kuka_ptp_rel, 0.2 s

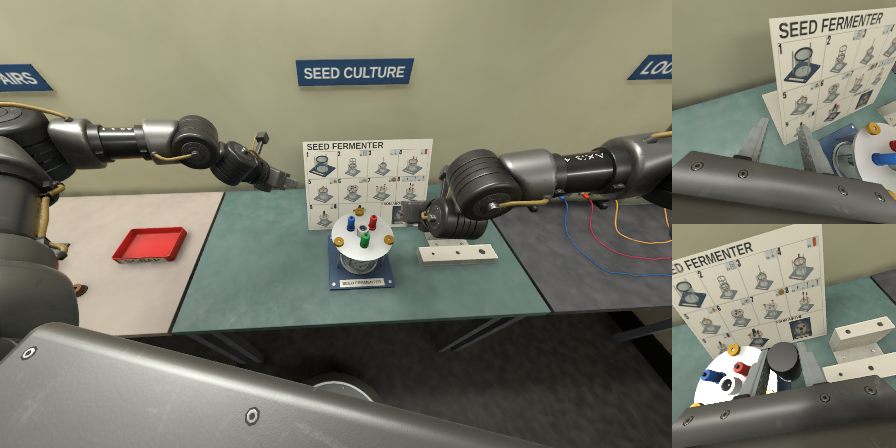R joints 101 21 -109 122 -69 -49 -4, 579 -103 257, 75 17 -64, 22 -97 0, 37. L joints 99 52 -109 112 -39 -26 -60, 632 270 245, 66 -25 -71, -35 -94 0, 43. Torso joints 794. Base. Camera 126 16 685, 63 13 -76, 20 -98 0

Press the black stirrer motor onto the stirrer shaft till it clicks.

R: PTP_REL {A1 1.82, A2 -5.65, A3 1.46, A4 -0.74, A5 -1.15, A6 2.39, A7 1.56}
R: GRIP(0.0)
L: PTP_REL {A1 0.05, A2 -0.04, A3 0.01, A4 -0.01, A5 -0.07, A6 0.02, A7 0.06}
